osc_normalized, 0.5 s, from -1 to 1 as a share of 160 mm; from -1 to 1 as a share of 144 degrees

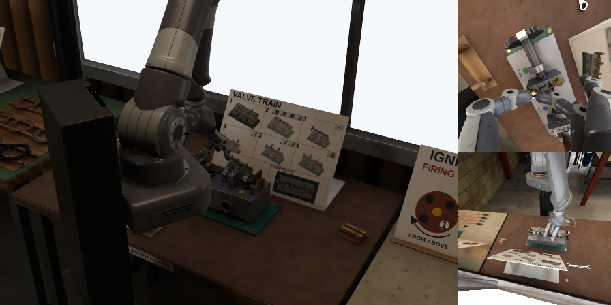R 320 348 162, 0 0 -100, 100 5 0, 6, tips 0 -17 158, 30 95 176, 0 12 160, -30 94 176. Base. Camera -316 -1042 1078, 41 76 -51, 88 -47 0

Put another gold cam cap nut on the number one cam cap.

[-0.001, -0.001, -0.010, 0.007, -0.032, 0.130, 0.86, 0.000, -0.049, 0.016, 0.000, 0.000, 0.000, 0.000, 0.071, 0.031, 0.000, 0.000, 0.000, 0.000, 0.000, 0.000]
